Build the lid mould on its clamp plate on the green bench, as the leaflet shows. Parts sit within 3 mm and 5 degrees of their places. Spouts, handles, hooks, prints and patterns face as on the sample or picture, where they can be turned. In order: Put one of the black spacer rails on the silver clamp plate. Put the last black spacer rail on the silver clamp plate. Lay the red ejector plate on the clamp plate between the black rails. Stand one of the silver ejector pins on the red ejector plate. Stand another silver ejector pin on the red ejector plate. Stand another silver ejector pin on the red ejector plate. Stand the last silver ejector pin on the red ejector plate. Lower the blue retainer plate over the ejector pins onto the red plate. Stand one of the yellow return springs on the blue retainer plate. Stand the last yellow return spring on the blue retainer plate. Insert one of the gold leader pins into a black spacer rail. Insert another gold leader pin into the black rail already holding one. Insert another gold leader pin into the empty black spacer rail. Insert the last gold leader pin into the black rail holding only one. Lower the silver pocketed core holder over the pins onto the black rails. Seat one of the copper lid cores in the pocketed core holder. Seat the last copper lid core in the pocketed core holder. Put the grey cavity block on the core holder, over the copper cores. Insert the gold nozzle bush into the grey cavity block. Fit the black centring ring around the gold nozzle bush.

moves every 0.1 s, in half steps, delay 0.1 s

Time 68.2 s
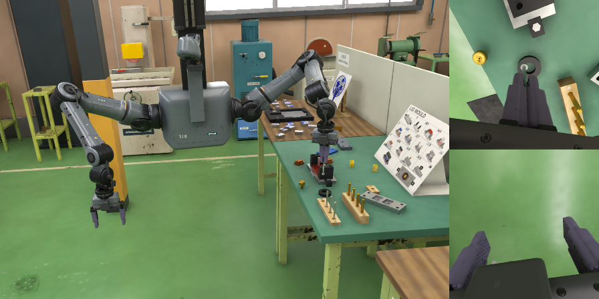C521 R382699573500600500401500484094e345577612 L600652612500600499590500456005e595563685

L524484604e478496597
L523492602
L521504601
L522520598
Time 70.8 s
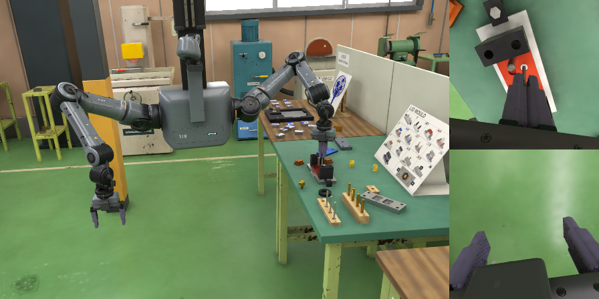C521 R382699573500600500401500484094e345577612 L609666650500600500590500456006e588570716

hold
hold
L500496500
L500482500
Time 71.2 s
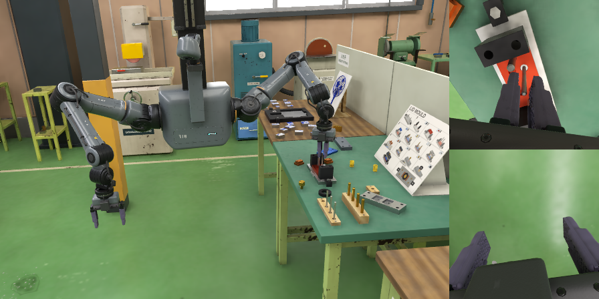C521 R382699573500600500401500484094e345577612 L609666650500600500590500456016e588570716

L500466497500502500500
L498458488500504500500
L496456475500506500500
L491466451500514500500
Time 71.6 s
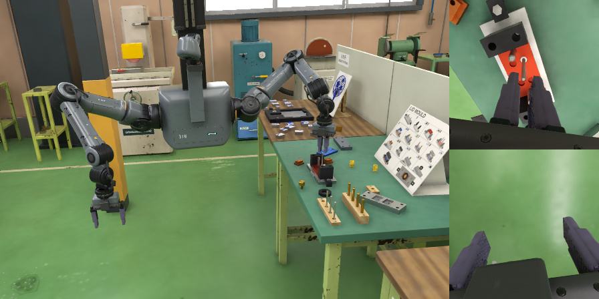C521 R382699573500600500401500484094e345577612 L608656646500600500588500452016e587567716

L486478427500520500508
L483486408500524500500e524478417
L482494397501528502500e521472401
L481500393500530500500e525488396
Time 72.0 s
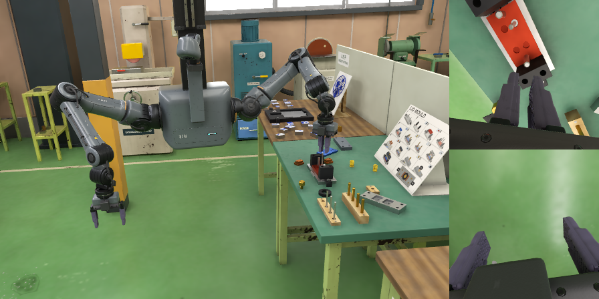C521 R382699573500600500401500484094e345577612 L605654628500600501578500438019e592563699

L480504391500530500500e520496400
L481506393500528500500e509494396
L481508393498528501500e505498397
L481510393497530500500e495496397
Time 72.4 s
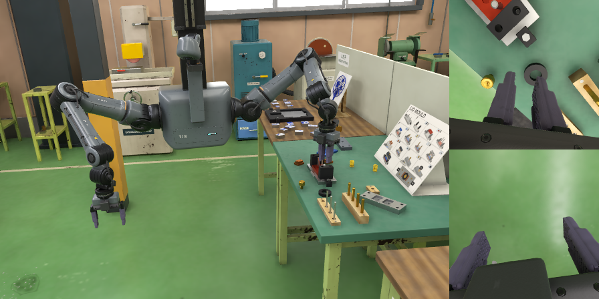C521 R382699573500600500401500484094e345577612 L600655604500600501563501422024e595562675

L481512393499530498500
L481512393500528500500
L481510393498528501500e477514401
L484510403497528500500e488530415
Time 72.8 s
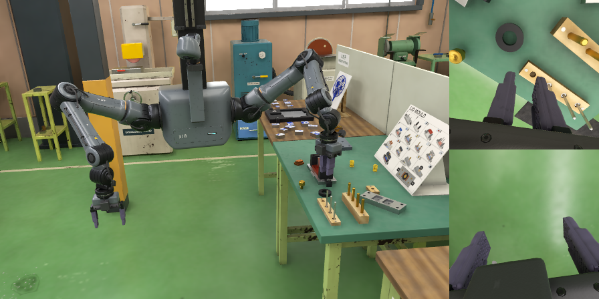C521 R382699573500600500401500484094e345577612 L596658580500600501544501410024e590562652

L486510419499522498500e491532428
L491506443499516498500e490522449
L495506465500510500500e494514469
L498502484
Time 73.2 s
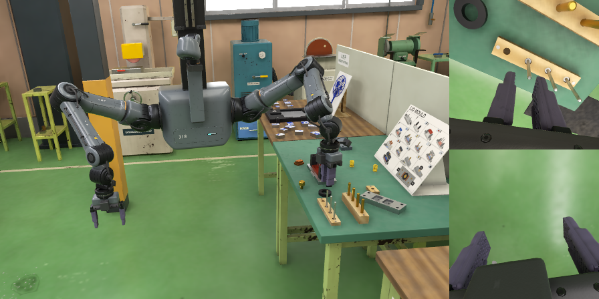C521 R382699573500600500401500484094e345577612 L594660567500600501532501405024e588568639

hold
hold
hold
L501514502
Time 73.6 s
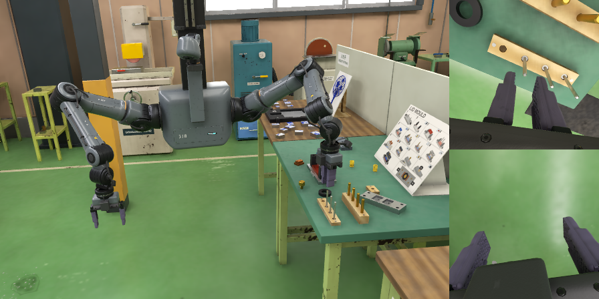C521 R382699573500600500401500484094e345577612 L594660566500600501532501405024e588568639

L500532500
L500544500
L500546500
L500534500498500501500
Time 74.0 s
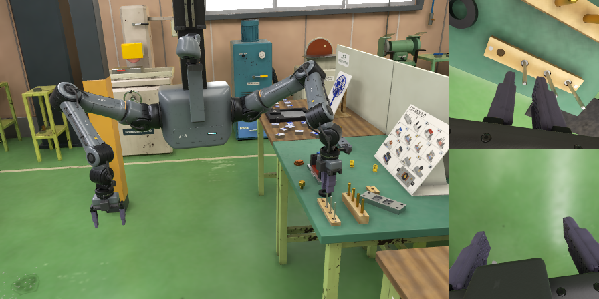C521 R382699573500600500401500484094e345577612 L594668567500600501532501405024e589571637

L502520499
L500508500
hold
hold
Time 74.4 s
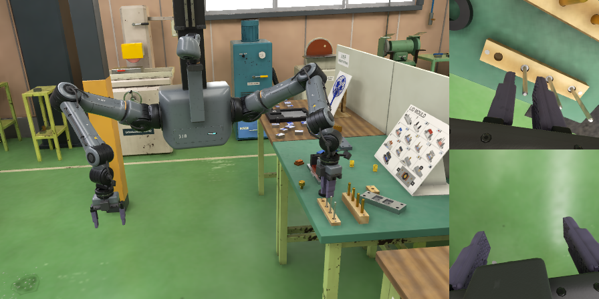C521 R382699573500600500401500484094e345577612 L594671567500600500532500405024e590573637

L502500499499500498476
hold
L500500500500500500500
hold
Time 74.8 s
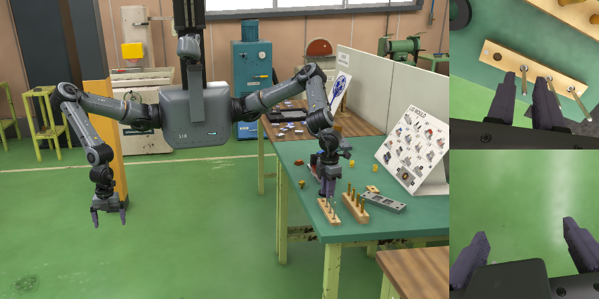C521 R382699573500600500401500484094e345577612 L594671566500600500532500405011e590573637

hold
hold
L500498500
L500488500
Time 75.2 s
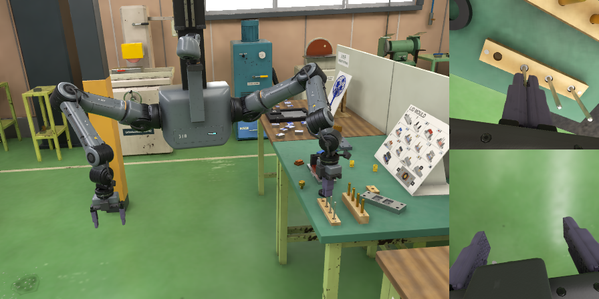C521 R382699573500600500401500484094e345577612 L594671566500600500532500405005e590573637

L500478500
L501472507
L502468519
L505466535
